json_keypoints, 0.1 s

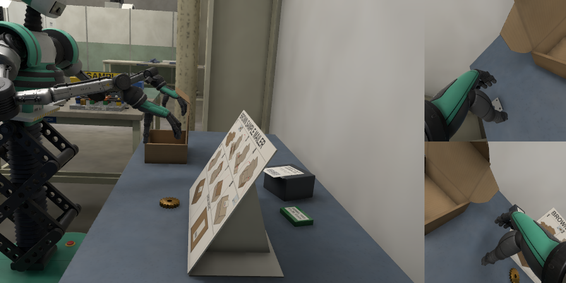R 558 -296 941, 13 3 -99, 95 28 14, 90, tips 15 -6 125, 21 99 125, 4 99 126, -13 100 122, -28 99 105. L 568 256 922, 9 -1 -100, -98 19 -9, 78, tips 15 -1 124, 21 -93 125, 4 -94 125, -13 -94 122, -28 -95 107. Base. Camera 660 -1420 1232, 6 96 -26, 100 -5 6
{"right": {"points": [542.1, -298.9, 1059.9, 506.1, -311.2, 933.5, 610.4, -280.3, 948.5], "thumb": [15.1, -5.7, 124.9], "index": [20.8, 99.0, 125.3], "middle": [4.1, 99.1, 125.6], "ring": [-12.6, 99.8, 121.6], "little": [-27.8, 99.5, 104.9]}, "left": {"points": [556.8, 257.7, 1041.3, 519.8, 265.5, 917.4, 615.4, 246.8, 926.2], "thumb": [15.2, -0.6, 124.3], "index": [21.4, -93.3, 125.2], "middle": [3.6, -93.6, 125.1], "ring": [-12.6, -94.0, 121.6], "little": [-27.7, -94.9, 107.1]}, "base": [0.0, 0.0, 0.000]}

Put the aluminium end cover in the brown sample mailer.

{"right": {"points": [542.3, -298.8, 1059.8, 506.5, -311.0, 933.5, 610.3, -280.3, 948.4], "thumb": [15.0, -5.7, 124.9], "index": [20.8, 99.5, 125.8], "middle": [4.1, 99.3, 124.8], "ring": [-12.6, 100.0, 121.6], "little": [-28.0, 98.6, 104.5]}, "left": {"points": [578.6, 294.9, 1024.3, 535.4, 302.3, 902.3, 632.3, 287.8, 906.5], "thumb": [15.5, -0.8, 124.3], "index": [21.4, -93.1, 125.2], "middle": [3.6, -93.3, 125.1], "ring": [-12.7, -93.8, 121.6], "little": [-27.6, -96.0, 106.3]}}
